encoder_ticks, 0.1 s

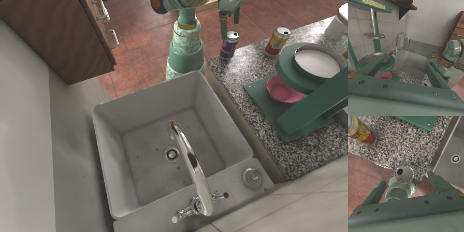R joints 29 -1 -43 105 71 -142 -109, 398 12 497, 22 15 -96, 57 -82 0, 110. L joints 18 42 -8 108 124 -60 136, 485 196 678, 46 -88 -12, -89 -45 -10, 110. Torso joints 495. Camera 905 -428 934, -44 14 -89, 38 93 -5
2374,2032,1555,3244,2856,438,804,110,2251,2529,1954,3272,3456,1367,3600,110,495

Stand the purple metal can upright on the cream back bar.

2381,2047,1525,3193,2779,559,733,95,2251,2529,1954,3272,3456,1367,3600,110,495
